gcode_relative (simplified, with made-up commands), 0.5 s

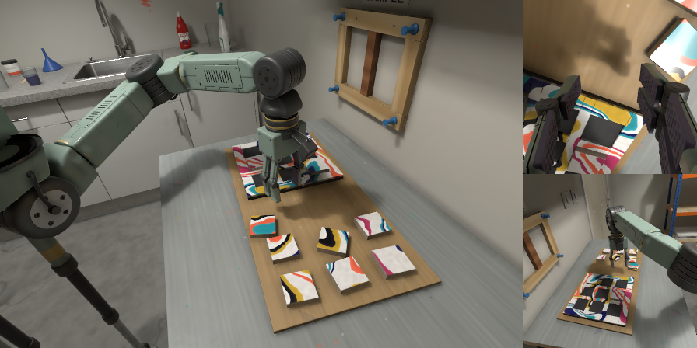R 697 -42 73, 1 0 -100, -95 -30 -1, 59. Base. Camera 525 -485 459, 21 78 -60, 94 -32 -8

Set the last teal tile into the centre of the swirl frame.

G91 G1 X-61.6 Y-43.8 Z-10.1 A0.2 B0.2 C-32.9 S59.4
